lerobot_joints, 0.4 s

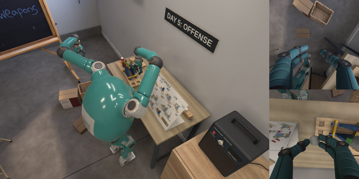R joints 135 11 -101 74 128 -70 -6, 388 168 204, 0 0 -100, 9 100 0, 21, tips 0 -20 145, 12 18 146, -12 19 147. L joints 103 143 -113 81 -74 79 -38, 89 741 166, 0 0 -100, 99 12 0, 32, tips 0 25 146, 12 -24 147, -12 -24 147. Torso joints 464. Base. Camera -315 -673 1204, 41 52 -75, 78 -62 -1
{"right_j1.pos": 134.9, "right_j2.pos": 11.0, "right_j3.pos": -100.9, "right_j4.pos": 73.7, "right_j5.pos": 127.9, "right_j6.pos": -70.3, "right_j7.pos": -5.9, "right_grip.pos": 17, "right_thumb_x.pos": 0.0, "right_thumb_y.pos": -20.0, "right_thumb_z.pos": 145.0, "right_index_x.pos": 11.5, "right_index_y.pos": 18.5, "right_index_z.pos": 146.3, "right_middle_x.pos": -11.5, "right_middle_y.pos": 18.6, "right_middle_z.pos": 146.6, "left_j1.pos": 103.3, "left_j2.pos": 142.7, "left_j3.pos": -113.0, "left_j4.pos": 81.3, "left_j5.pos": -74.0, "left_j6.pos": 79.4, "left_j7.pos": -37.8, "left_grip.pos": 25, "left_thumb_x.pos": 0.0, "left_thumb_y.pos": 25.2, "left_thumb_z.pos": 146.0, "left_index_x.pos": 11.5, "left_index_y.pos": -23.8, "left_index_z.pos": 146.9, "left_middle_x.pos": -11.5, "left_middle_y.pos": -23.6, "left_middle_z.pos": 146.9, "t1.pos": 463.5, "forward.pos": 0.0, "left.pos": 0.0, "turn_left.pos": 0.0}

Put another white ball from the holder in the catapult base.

{"right_j1.pos": 128.3, "right_j2.pos": 0.2, "right_j3.pos": -104.5, "right_j4.pos": 67.0, "right_j5.pos": 123.6, "right_j6.pos": -64.1, "right_j7.pos": -9.6, "right_grip.pos": 5, "right_thumb_x.pos": 0.0, "right_thumb_y.pos": -16.4, "right_thumb_z.pos": 144.0, "right_index_x.pos": 11.5, "right_index_y.pos": 16.6, "right_index_z.pos": 145.9, "right_middle_x.pos": -11.5, "right_middle_y.pos": 16.2, "right_middle_z.pos": 145.9, "left_j1.pos": 103.3, "left_j2.pos": 142.8, "left_j3.pos": -112.8, "left_j4.pos": 81.3, "left_j5.pos": -73.9, "left_j6.pos": 79.6, "left_j7.pos": -37.9, "left_grip.pos": 25, "left_thumb_x.pos": 0.0, "left_thumb_y.pos": 25.2, "left_thumb_z.pos": 146.0, "left_index_x.pos": 11.5, "left_index_y.pos": -23.5, "left_index_z.pos": 146.8, "left_middle_x.pos": -11.5, "left_middle_y.pos": -24.1, "left_middle_z.pos": 146.9, "t1.pos": 462.7, "forward.pos": 0.0, "left.pos": 0.1, "turn_left.pos": 0.0}
